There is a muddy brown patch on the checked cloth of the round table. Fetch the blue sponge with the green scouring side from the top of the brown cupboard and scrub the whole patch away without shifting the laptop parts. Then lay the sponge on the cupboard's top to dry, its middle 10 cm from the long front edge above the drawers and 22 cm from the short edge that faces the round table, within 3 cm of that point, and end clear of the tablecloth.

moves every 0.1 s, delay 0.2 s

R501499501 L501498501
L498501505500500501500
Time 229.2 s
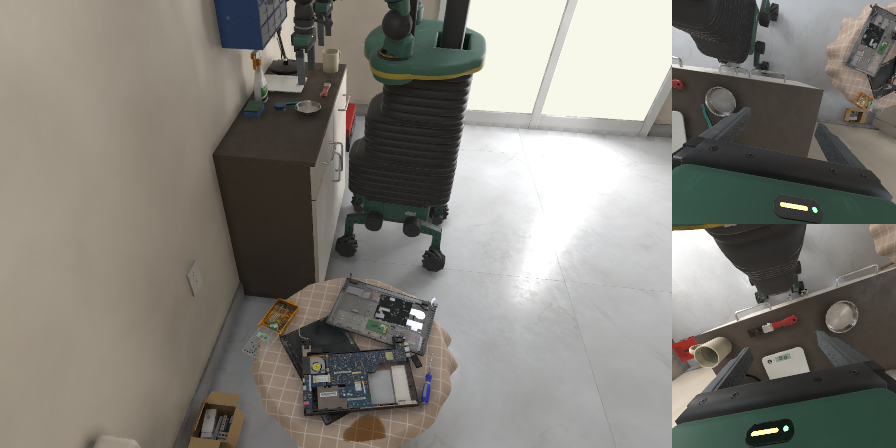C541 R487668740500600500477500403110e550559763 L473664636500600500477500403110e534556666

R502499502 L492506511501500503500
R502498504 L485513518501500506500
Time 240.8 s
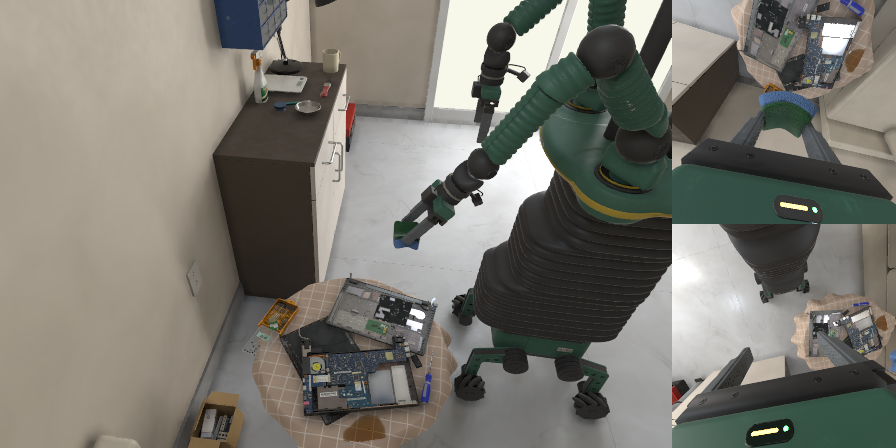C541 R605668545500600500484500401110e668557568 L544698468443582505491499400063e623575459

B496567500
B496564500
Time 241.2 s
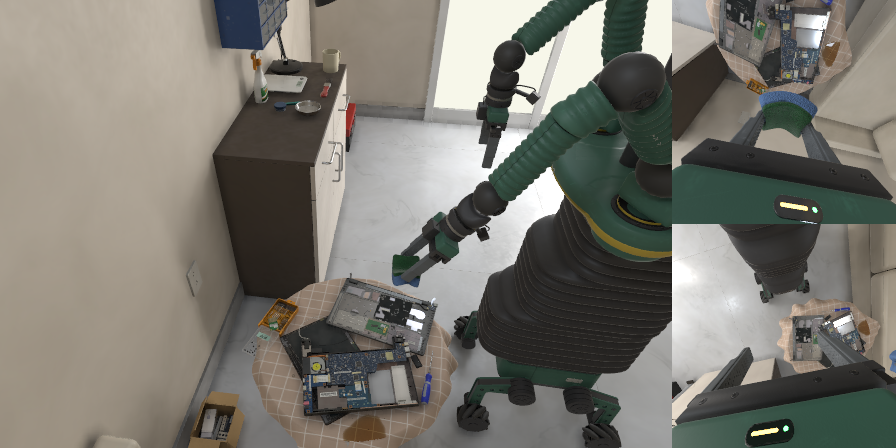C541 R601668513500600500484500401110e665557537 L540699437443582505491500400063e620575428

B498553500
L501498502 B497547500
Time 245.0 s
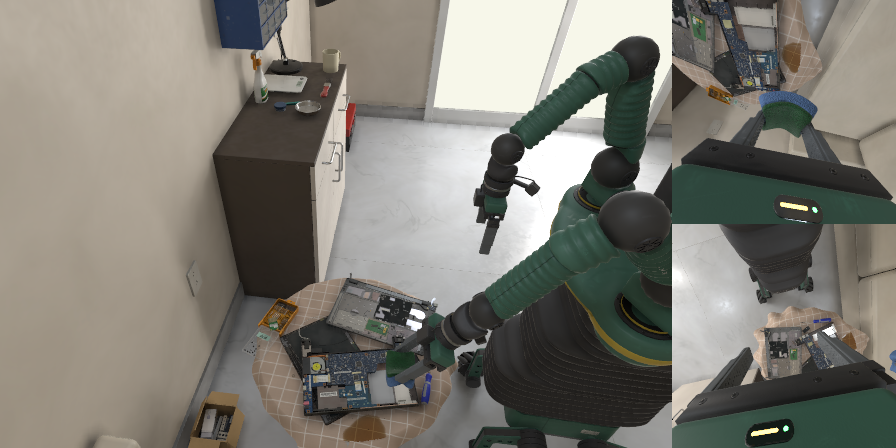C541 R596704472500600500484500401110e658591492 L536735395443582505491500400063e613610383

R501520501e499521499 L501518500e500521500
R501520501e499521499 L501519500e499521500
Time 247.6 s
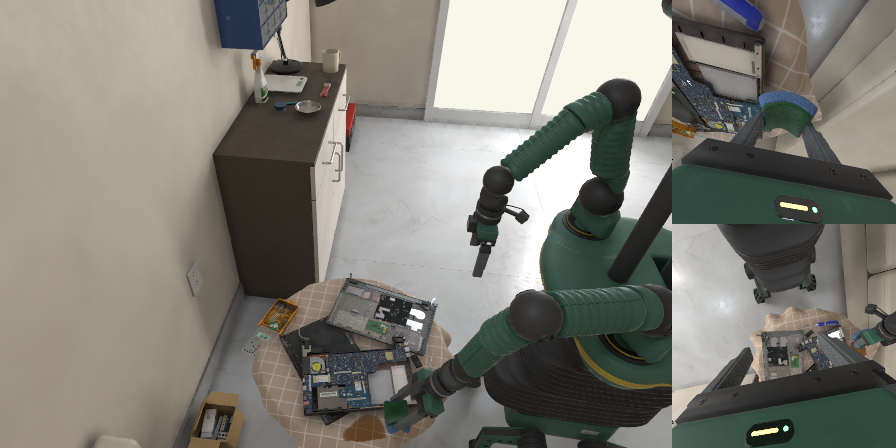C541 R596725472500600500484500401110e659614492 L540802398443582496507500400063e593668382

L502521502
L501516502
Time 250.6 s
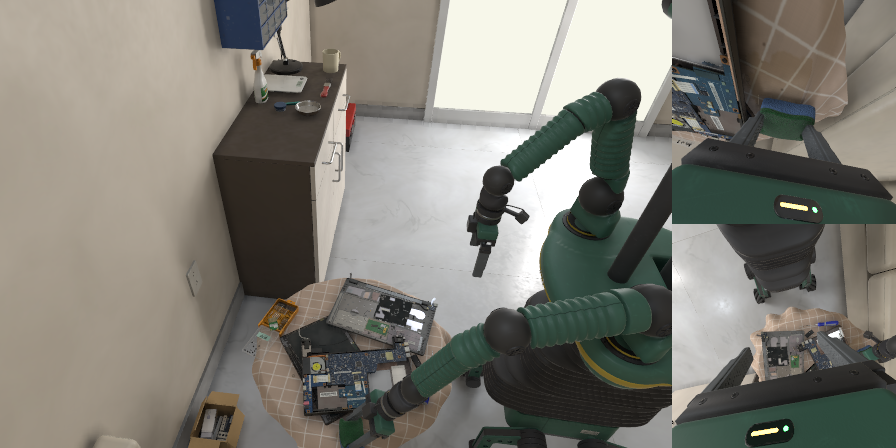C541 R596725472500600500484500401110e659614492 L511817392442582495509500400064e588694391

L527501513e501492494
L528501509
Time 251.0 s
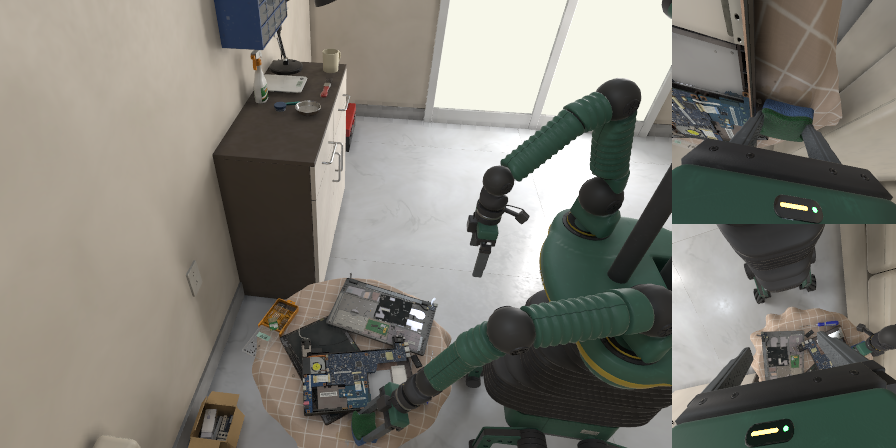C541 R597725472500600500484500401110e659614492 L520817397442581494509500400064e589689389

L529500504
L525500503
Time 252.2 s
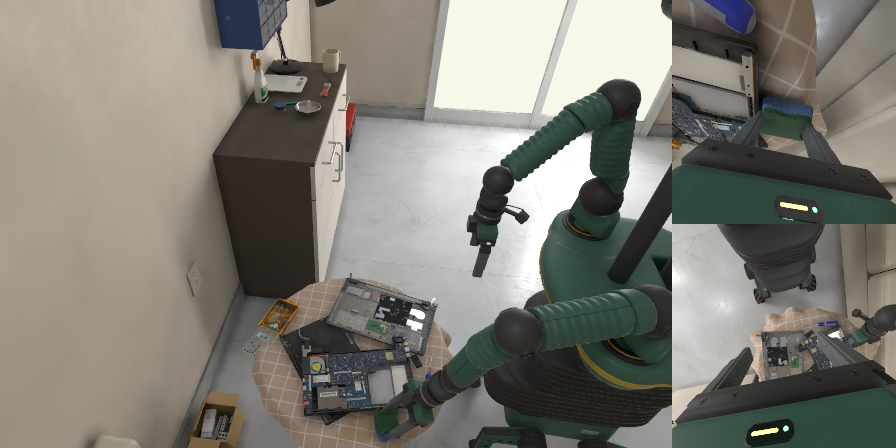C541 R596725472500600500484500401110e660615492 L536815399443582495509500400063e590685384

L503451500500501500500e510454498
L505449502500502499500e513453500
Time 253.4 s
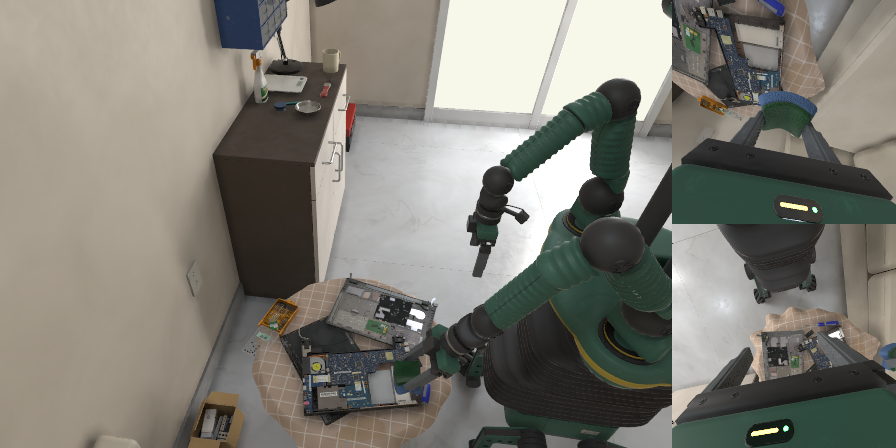C541 R596725472500600500484500401110e659614492 L543753403443582502497500400063e616630390

L508448506500503500500
L509448507500504500500
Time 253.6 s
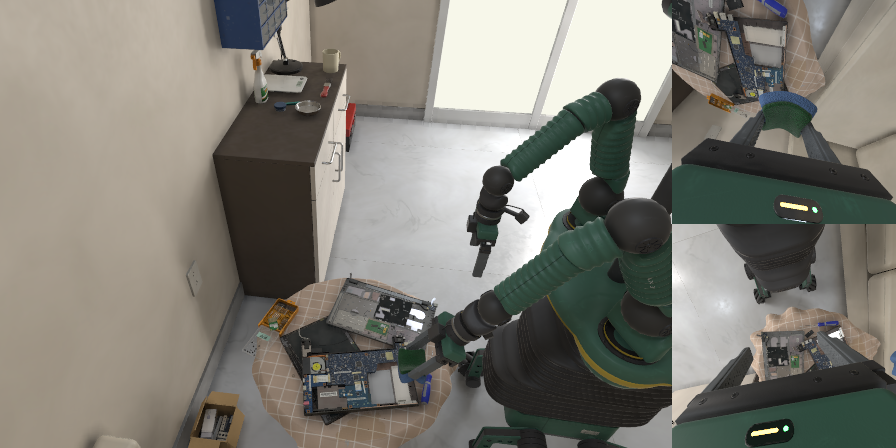C541 R596725472500600500484500401110e659614492 L545742404444582503495500400063e625622393

L508447507500504500500
L508448507500504500500
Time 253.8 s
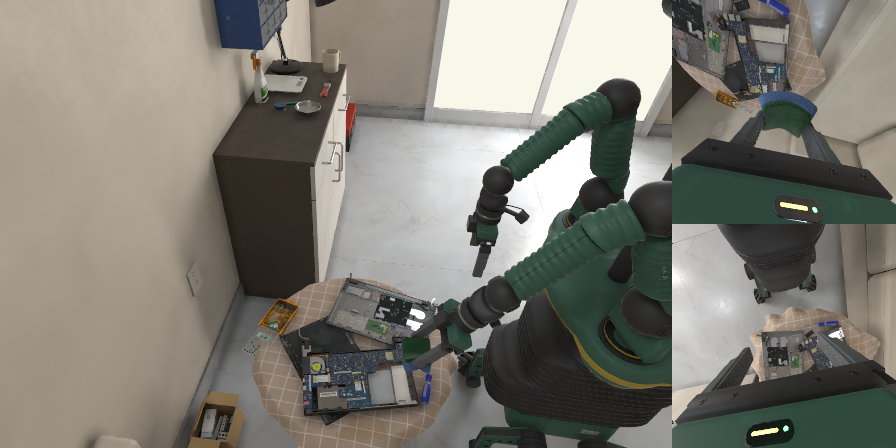C541 R596725472500600500484500401110e659614492 L547731405443582504492500400063e635617398

L508452506500504499500
L507457504499503499500
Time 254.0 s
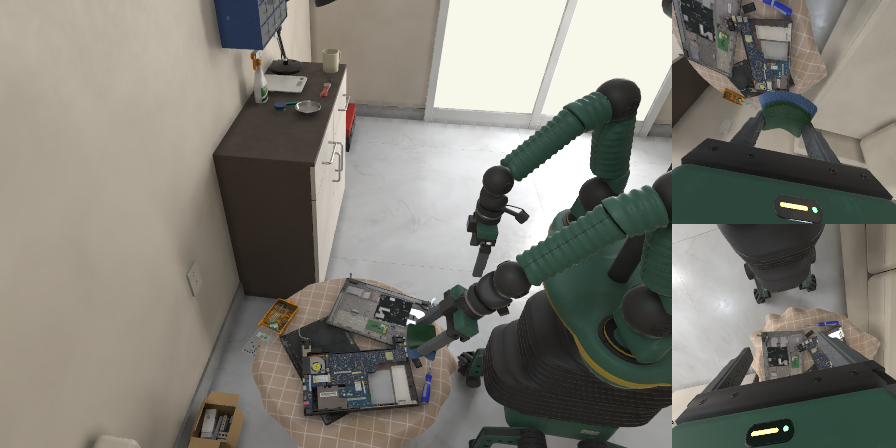C541 R596725472500600500484500401110e659614492 L549720407443582506489500401063e645613402

L505466503
L504476502500501500500
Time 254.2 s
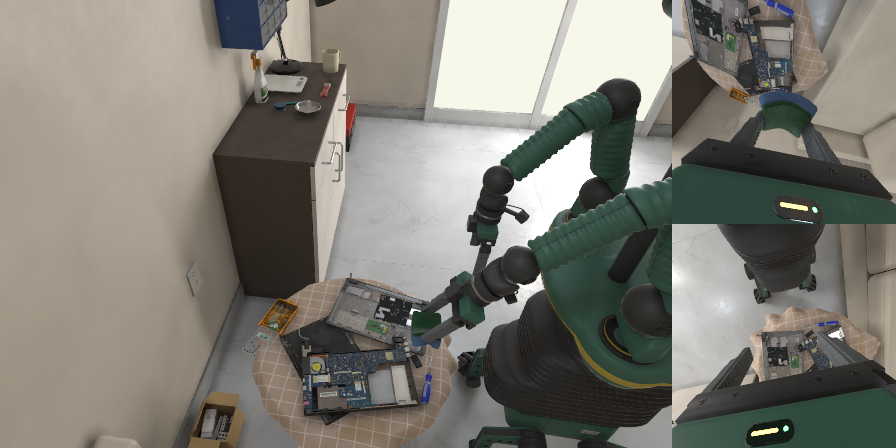C541 R596725472500600500484500401110e659614492 L550710408444583508486500401063e653612402

L502487501
hold
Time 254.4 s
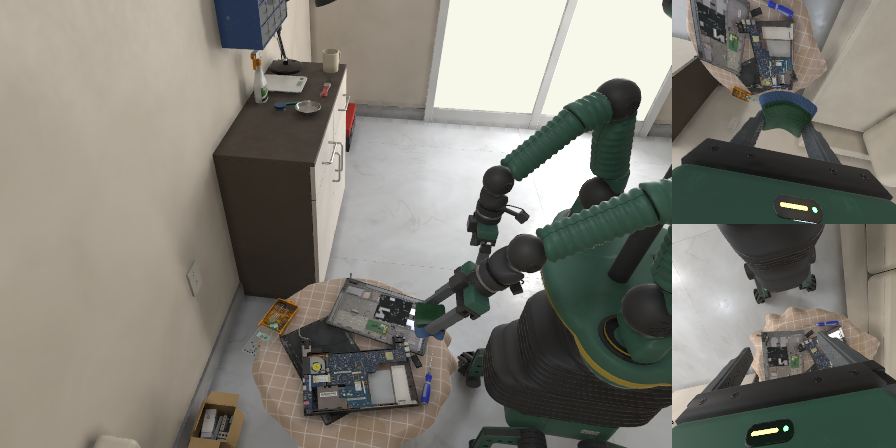C541 R596725472500600500484500401110e659614492 L551704408444583508486500401063e658611401

hold
hold
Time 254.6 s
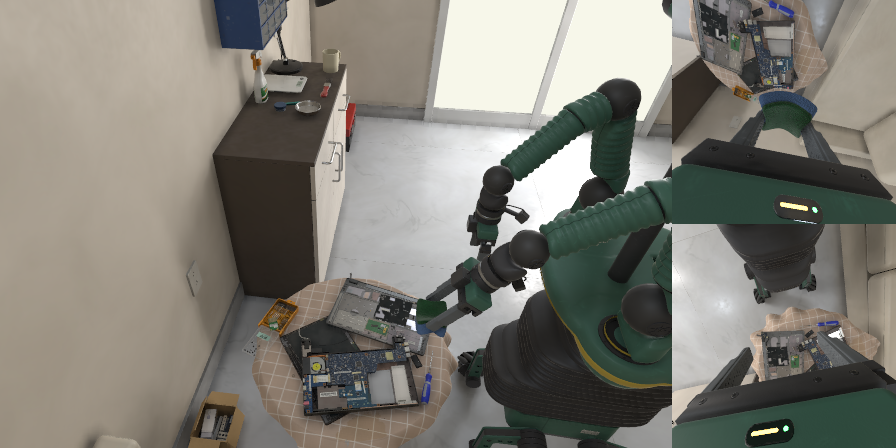C541 R596725472500600500484500401110e659614492 L552702408444583508485500401063e660611401

hold
B500496500
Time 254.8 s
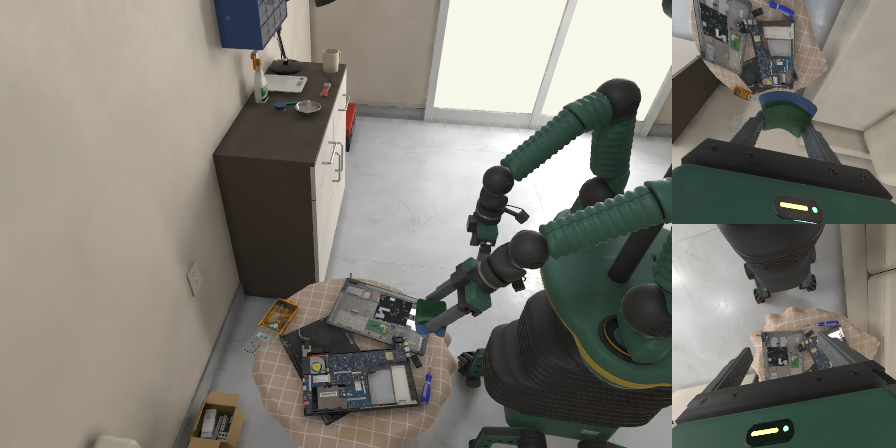C541 R596725472500600500484500401110e659614492 L551702408444583508485500401063e660611401

B500488500
B501478500
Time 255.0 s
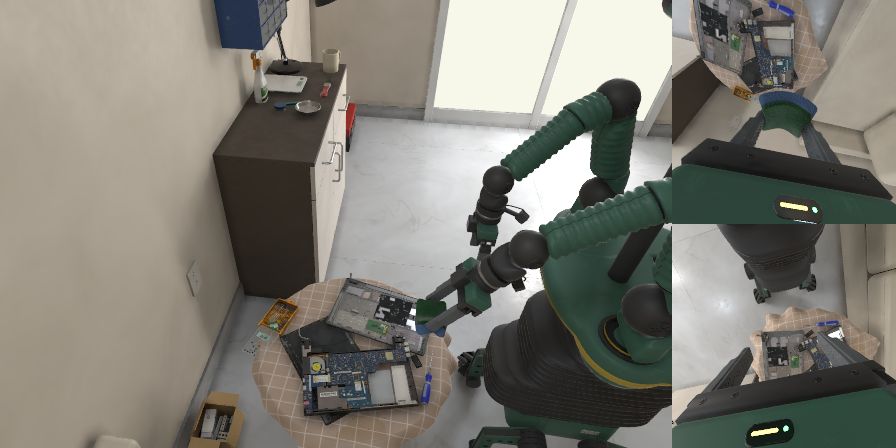C541 R596725472500600500484500401110e659614492 L551702408444583508485500401063e660611401

B501469500
B501462501
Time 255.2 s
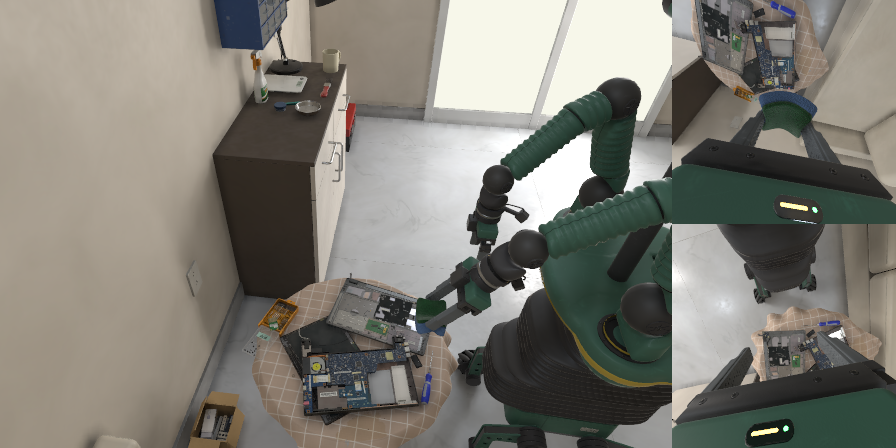C541 R597725475500600501484501401110e660614494 L552702410444583509485501401063e660611403

B502455501
B502449501
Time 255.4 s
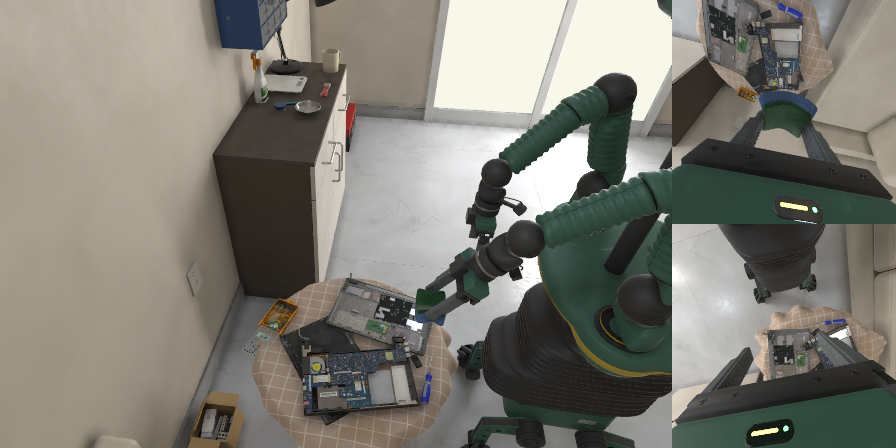C541 R598725483500600501484501401110e661614501 L553702418444583509485501401063e661611409

B502444500
B502440500
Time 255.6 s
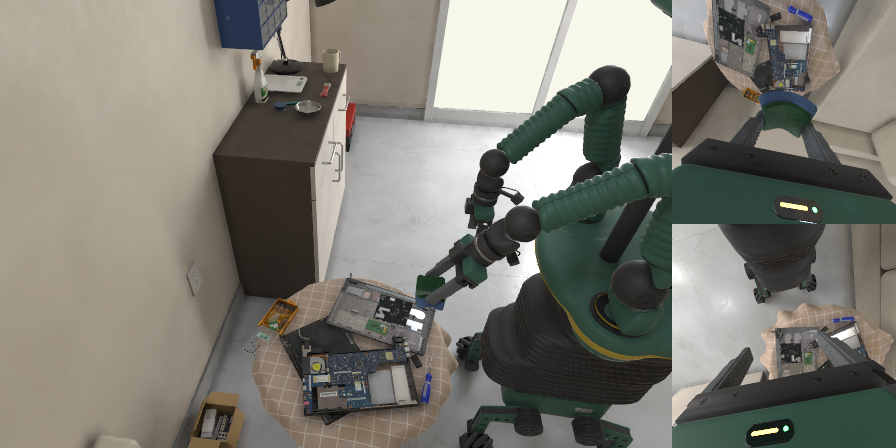C541 R599725494500600500484500401110e662614511 L554702429444583509485500401063e662611419

B502436501
B502433501
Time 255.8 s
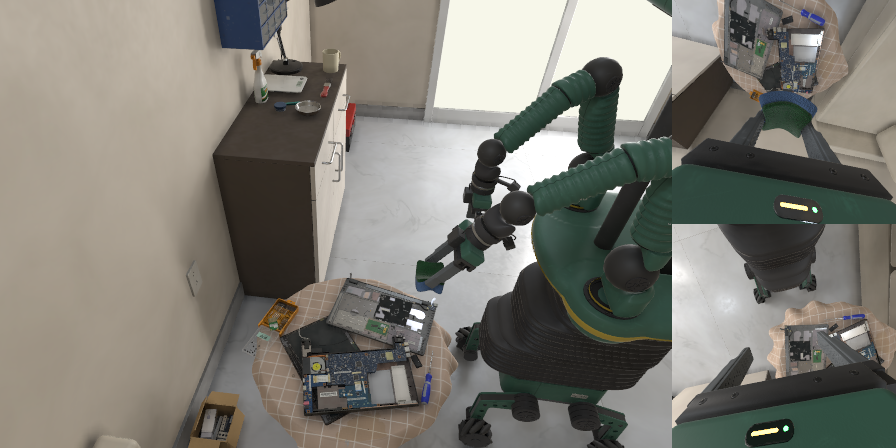C541 R601725506500600500484500401110e663614523 L556702442444583508485500401063e664611432

B502432501
B502432501
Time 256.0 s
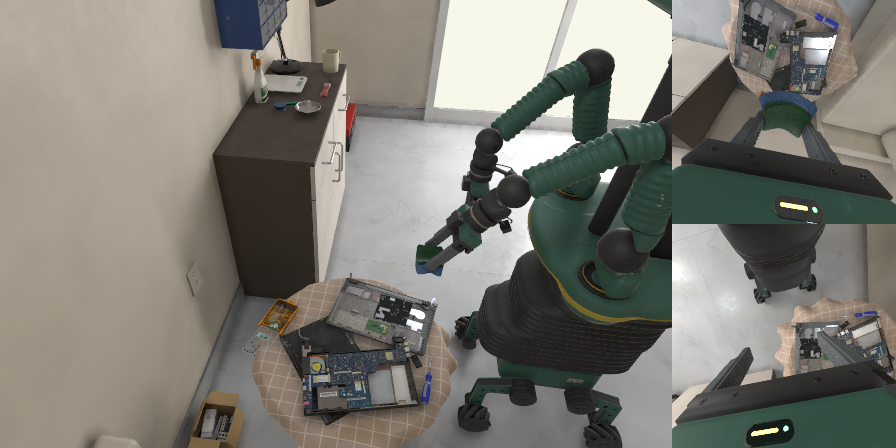C541 R603725521500600500484500401110e665614537 L558702456444583508486500401063e666611446

B502434500
B502436500
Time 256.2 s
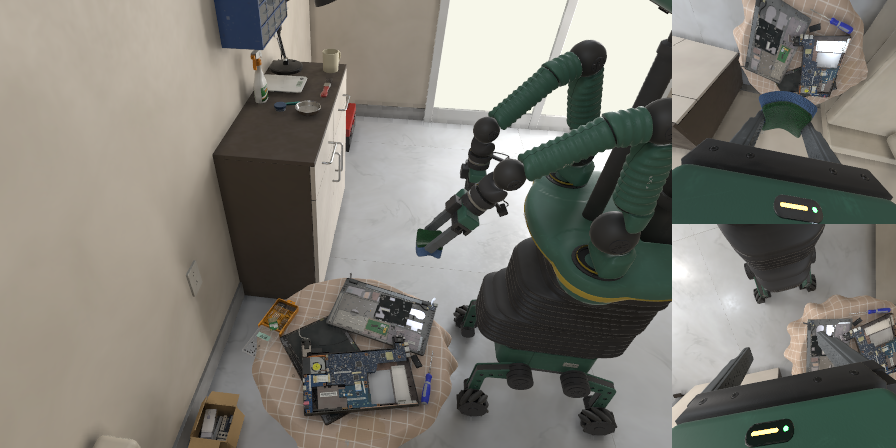C541 R605725536500600500484500401110e667614552 L560702472444583508486500401063e668611461

B502439501
B502444501
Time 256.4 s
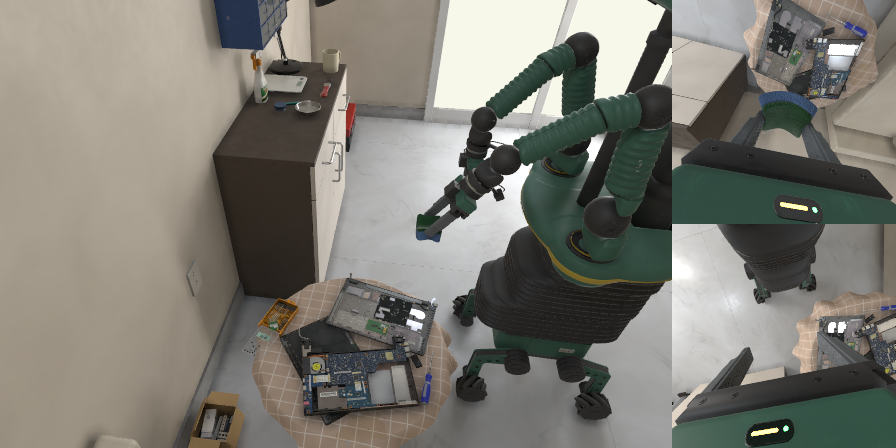C541 R607725551500600500484500401110e669614567 L562702486444583508486500401063e670611476

B502450500
B502456500
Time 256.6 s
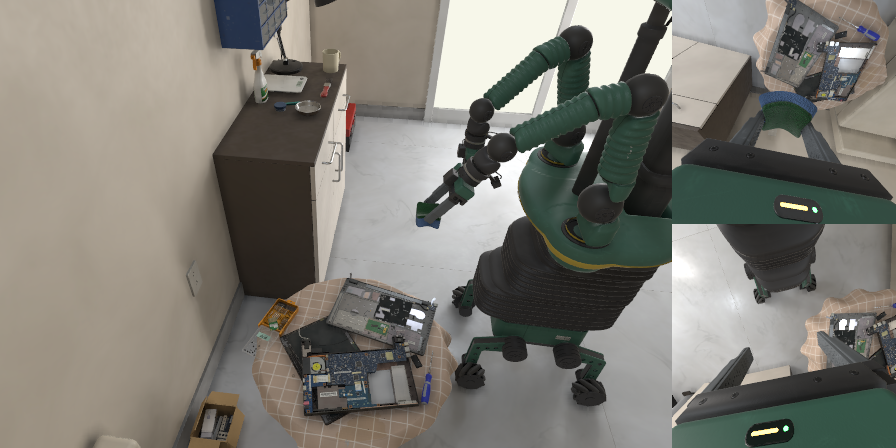C541 R608725564500600500484500401110e670614580 L564702499444583508486500401063e671611489

B501463501
B501471501
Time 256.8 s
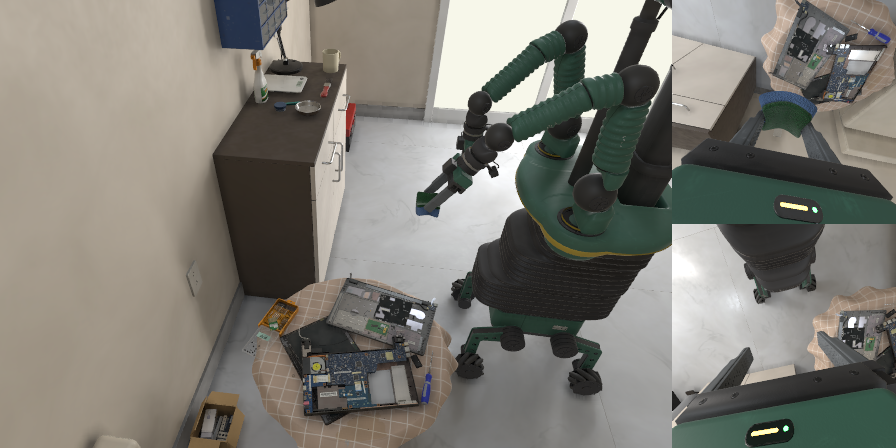C541 R610725575500600500484500401110e672614592 L565702511444583508486500401063e673611501

B501479500
B500488500
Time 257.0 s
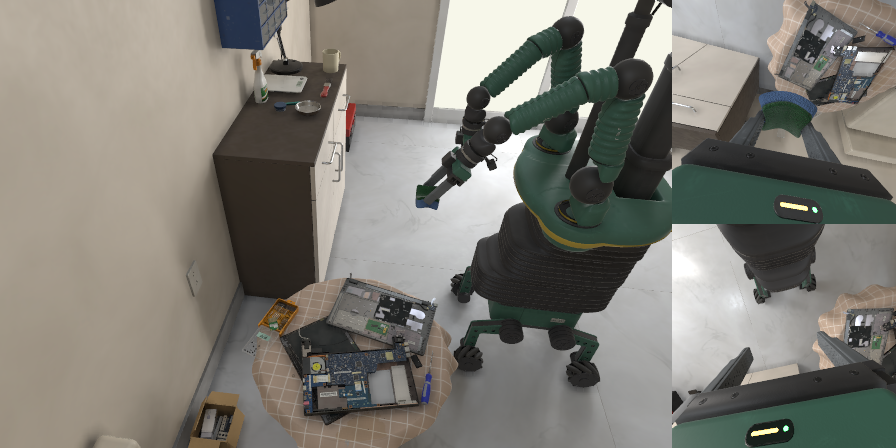C541 R610725583500600500484500401110e673614600 L566702518444583508486500401063e674611509

B500495500
B504496500
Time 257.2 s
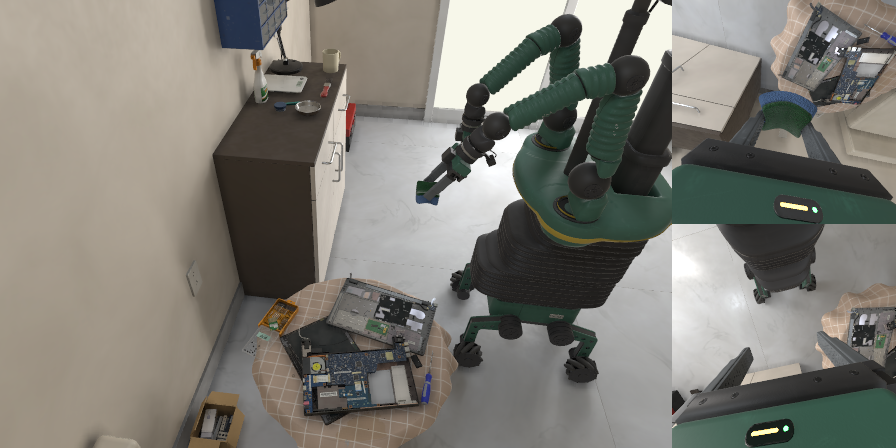C541 R611725587500600500484500401110e673614605 L567702522444583508486500401063e675611514

B509492500
B515485500
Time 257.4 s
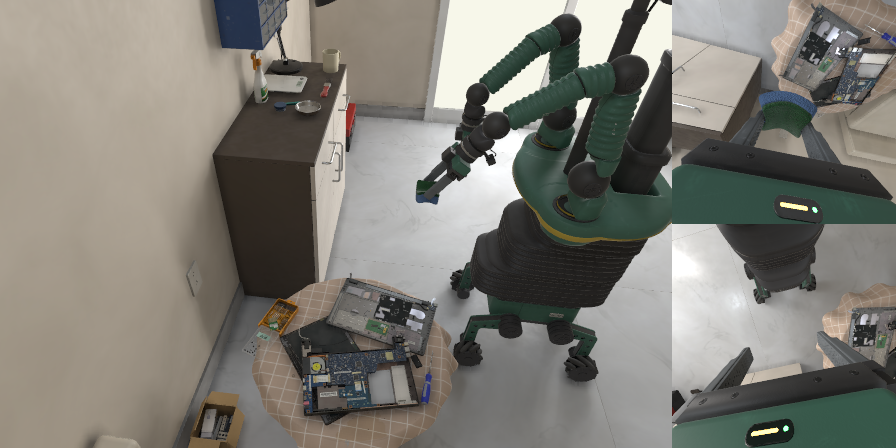C541 R611725587500600500484500401110e673614606 L567702523444583508486500401063e675611515

B520478500
R501499505 B525473500
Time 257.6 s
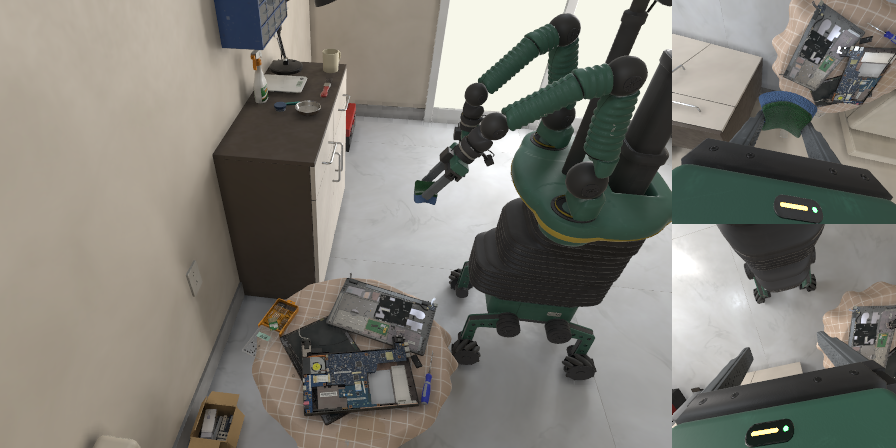C541 R609725588500600501484501401110e672614608 L564702524444583508486501401063e673611517

B530469501
B534465501
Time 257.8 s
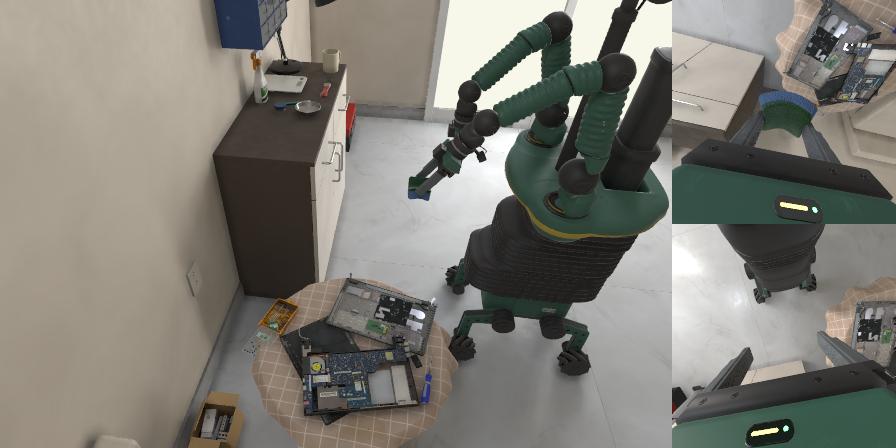C541 R605725595500600501484501401110e668614614 L560702530444583508486501401063e670611522

B538461500
B541458500
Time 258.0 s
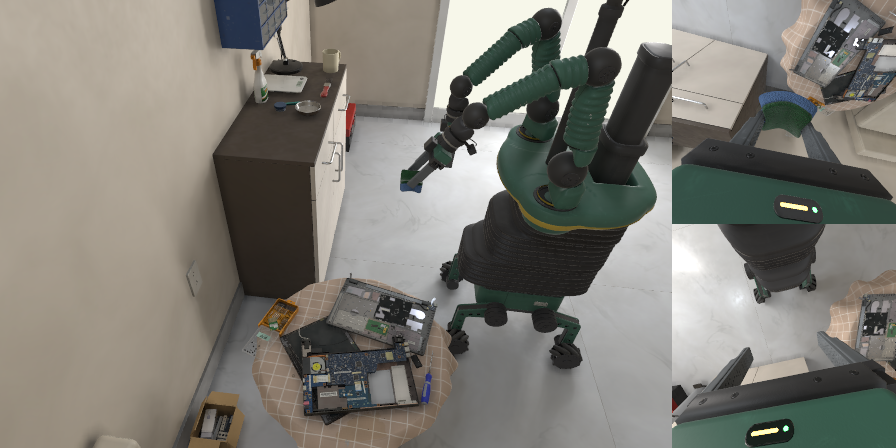C541 R599725603500600500485500401110e663614622 L555702539444583508486500401063e664611530

B543455501
B545453501
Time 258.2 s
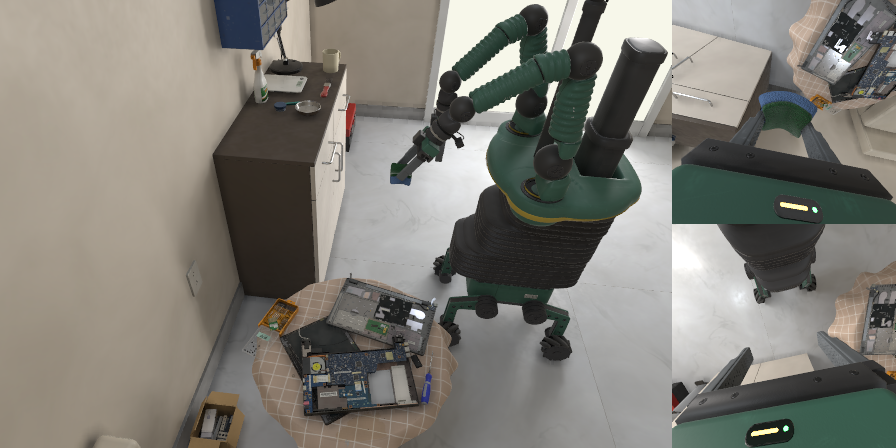C541 R592725614500600500484500401110e656614631 L547702549444583508486500401063e657611540

B547452500
B548451500
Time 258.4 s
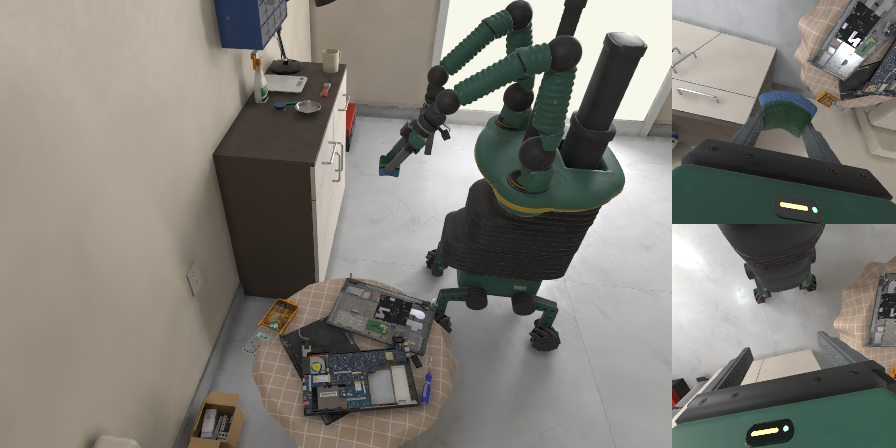C541 R584725625500600500485500401110e648614643 L539702561444583508486500401063e650611551

B548450501
B547451501
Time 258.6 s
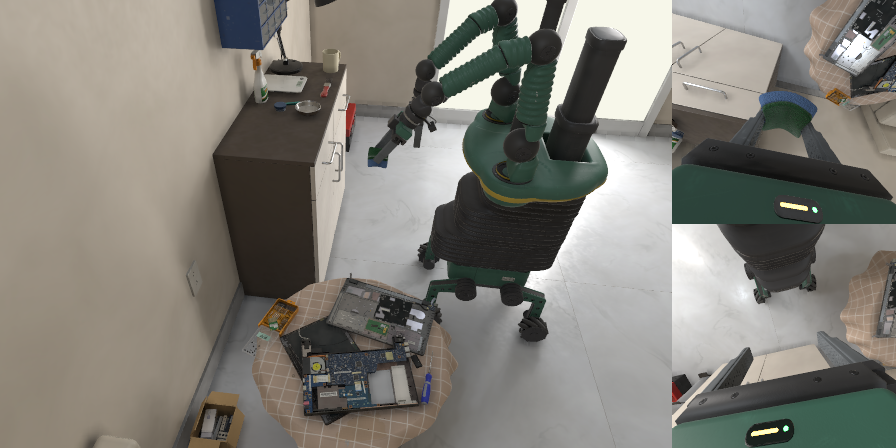C541 R575725638500600500485500401110e640614655 L530702573444583508486500401063e641611564

L502498501 B546453501
B544454500
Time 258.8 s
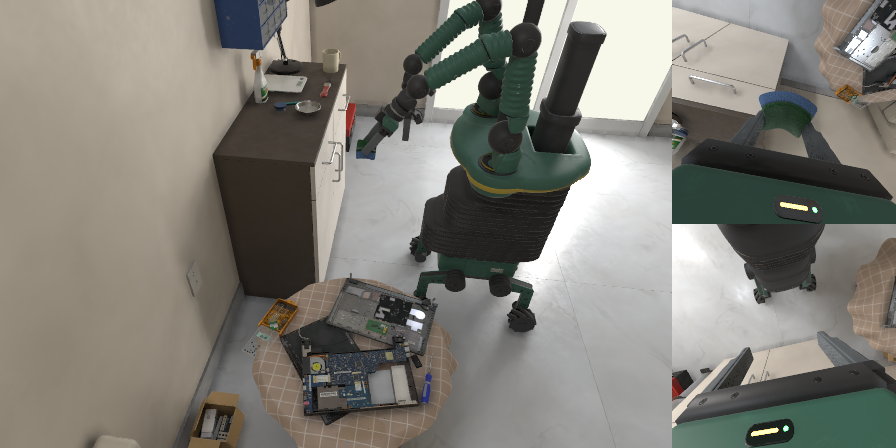C541 R566725650500600500485500401110e630614667 L521702585444583508487500401063e632611576

B542457500
B539460501
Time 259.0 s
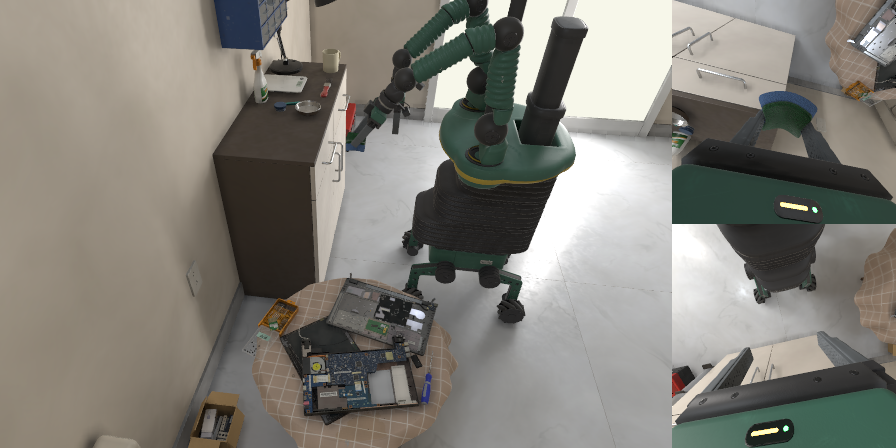C541 R557725662500600500485500401110e622614679 L513702597444583507487500401063e623611588

B535464501
B530468500
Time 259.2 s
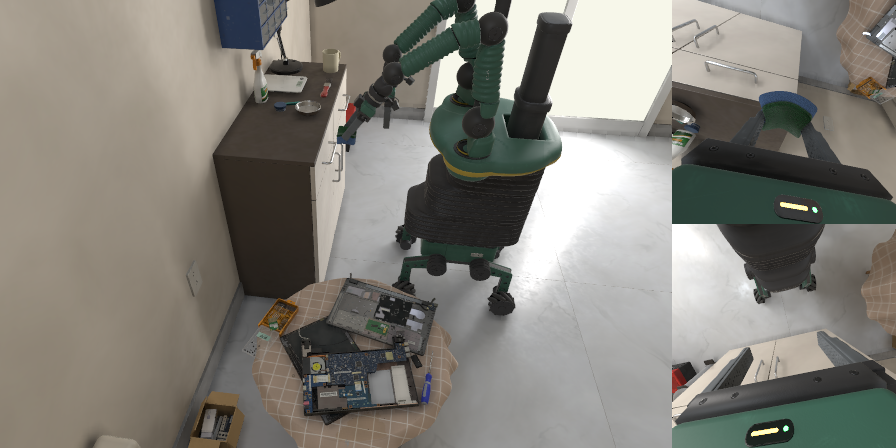C541 R549725673500600500485500401110e614614691 L505702608444583507487500401063e616611599

B526473500
B521478500
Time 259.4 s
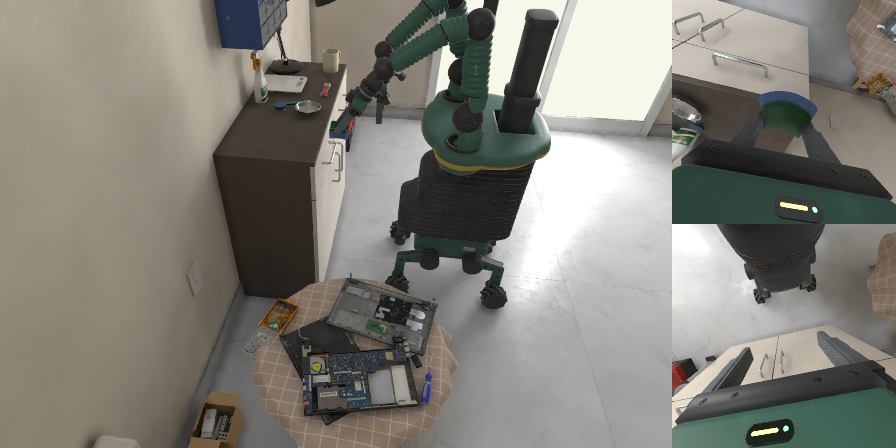C541 R543725682500600500485500401110e607614700 L499702617444583507487500401063e609611609

B516484500
B510489500
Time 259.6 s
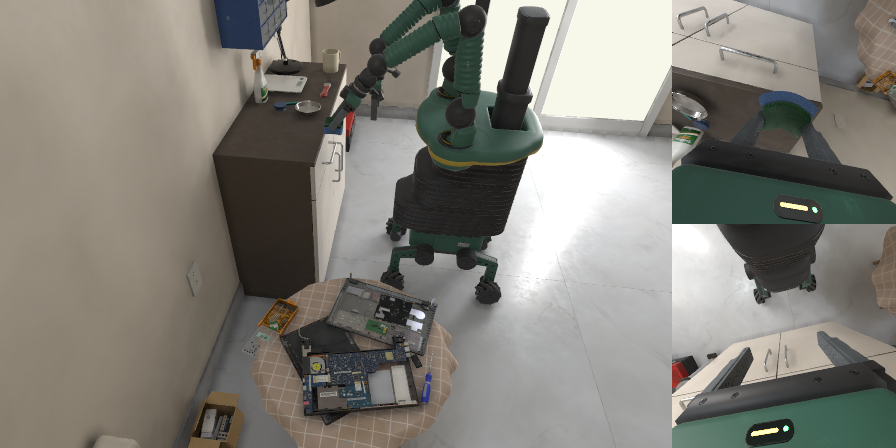C541 R539725689500600500485500401110e602614707 L495702624444583507487500401063e604611616

B505495500
hold
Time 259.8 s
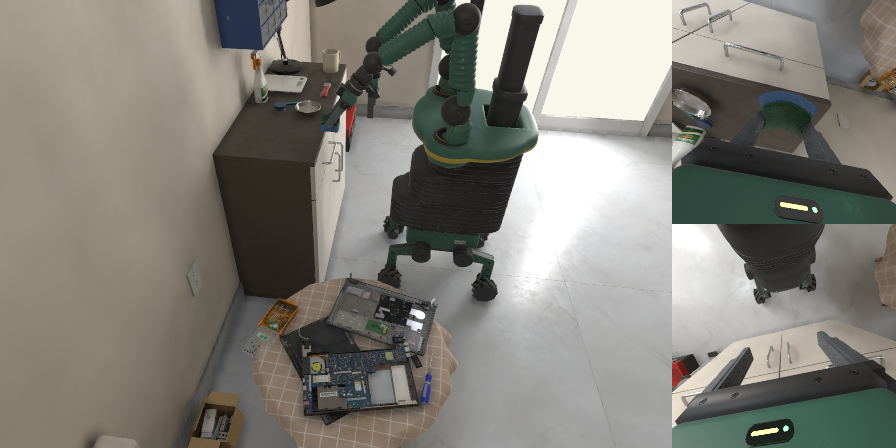C541 R536725692500600500485500401110e599614711 L492702628444583507487500401063e601611620

hold
hold
